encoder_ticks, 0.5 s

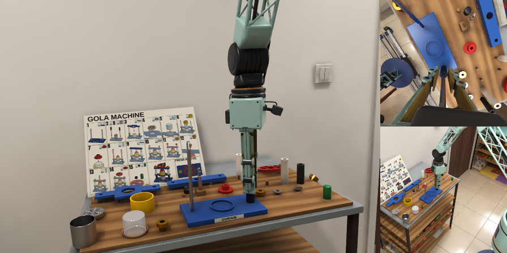R joints 14 45 106 0 29 -60, 763 -188 966, 0 0 -100, 71 -71 0, 32. Torso joints 234. Base. Camera 144 268 1270, 90 -41 -18, -42 -90 -6
2212,2556,3256,2050,2381,1370,32,234,0,0,2048

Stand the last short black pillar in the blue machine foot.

2212,2544,3256,2050,2392,1370,36,234,0,0,2048
